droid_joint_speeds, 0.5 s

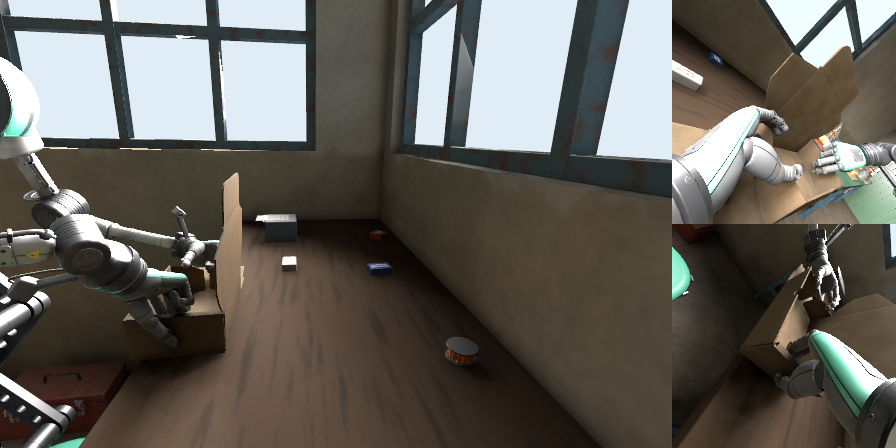R joints 52 46 -69 94 80 -47 -65, 504 -113 37, 36 -4 -93, -5 100 -6, 5, tips 15 38 123, 23 58 125, 6 59 123, -10 44 56, -22 42 51. L joints 5 21 -9 79 126 -47 -26, 489 113 79, 6 -100 -4, -99 -5 -12, 59, tips 19 -11 125, 23 -85 126, 8 -86 125, -10 -40 65, -21 -39 59. Torso joints 307. Base. Camera 726 -611 360, 9 96 -25, 100 -8 2

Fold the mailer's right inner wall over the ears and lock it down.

[-0.07, -0.03, 0.04, -0.12, 0.19, 0.05, -0.25, 1.00, 0.002, -0.002, 0.001, 0.000, 0.004, 0.000, 0.000, 0.005, 0.002, 0.000, 0.000, 0.000, 0.000, 0.000, 0.000, 0.02, 0.00, -0.01, -0.02, 0.00, 0.00, 0.00, 0.37, 0.000, 0.000, 0.000, 0.000, 0.000, 0.000, 0.000, 0.000, 0.000, 0.000, 0.000, 0.000, 0.000, 0.000, 0.000, -0.001, 0.000, 0.000, 0.000]
